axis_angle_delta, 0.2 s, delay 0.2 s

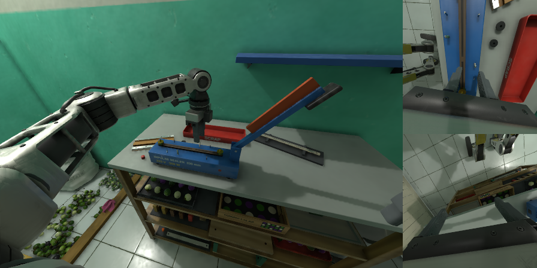R 319 -250 220, 0 0 -100, 0 100 0, 110. L 516 204 129, 0 0 -100, 100 -5 0, 36. Base. Camera 122 34 428, 77 32 -56, 38 -93 0

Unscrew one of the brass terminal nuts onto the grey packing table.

right position: 0.0 0.0 0.0
left position: -0.8 -8.4 -0.3; rotation: 0.01 0.00 -1.00 9.8
